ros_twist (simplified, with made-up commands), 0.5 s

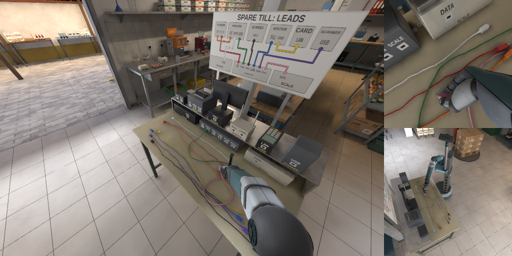R 138 694 18, -46 67 -58, 73 -8 -67, 1, tips 15 34 123, 17 55 125, 6 45 63. Base. Head 89 42. Camera -58 257 766, 2 74 -67, 100 -2 0

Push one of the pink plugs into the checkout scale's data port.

twist: {linear: {x: -0.004, y: 0.001, z: 0.001}, angular: {x: 0.00, y: 0.15, z: -0.24}}
gripper: {position: 0.000}
thumb: {thumb_x: 0.000, thumb_y: 0.000, thumb_z: 0.000}
index: {index_x: 0.000, index_y: 0.000, index_z: 0.000}
middle: {middle_x: 0.000, middle_y: 0.000, middle_z: 0.000}
cmd_vel: {linear: {x: 0.000, y: 0.000}, angular: {z: 0.000}}
head: {pan: 0.00, tilt: 0.00}
